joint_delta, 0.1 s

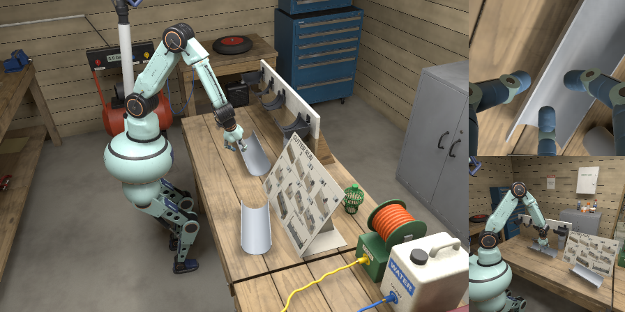R joints 36 25 124 55 32 -83, 369 -175 111, 27 24 -93, 96 -6 26, 36, tips 0 -26 147, 23 13 146, -23 13 146. Torso joints 261. Base. Camera 27 -1544 1068, 18 79 -58, 96 -27 -6

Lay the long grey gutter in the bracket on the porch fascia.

R488516494515488493500t500501500i500501500m500500500 B500500500
